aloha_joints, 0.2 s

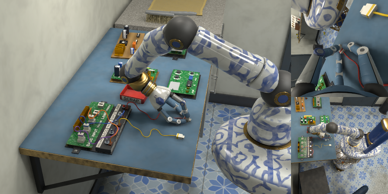R joints -7 57 -27 93 10 92 -20, 342 -84 18, -84 9 -54, 54 -6 -84, 13, tips 0 -8 146, 16 7 147, -16 8 147. Torso joints 532. Base. Camera 234 990 830, 19 -80 -56, -97 -23 1
[-0.115, 1.001, -0.466, 1.615, 0.173, 1.600, -0.345, 0.09, 0.000, -0.008, 0.146, 0.016, 0.007, 0.147, -0.016, 0.008, 0.147, 0.532, 0.000, 0.000, 0.000]

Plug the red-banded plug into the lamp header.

[-0.116, 1.001, -0.466, 1.614, 0.172, 1.601, -0.346, 0.06, 0.000, -0.005, 0.146, 0.012, 0.007, 0.146, -0.012, 0.007, 0.146, 0.532, 0.000, 0.000, 0.000]
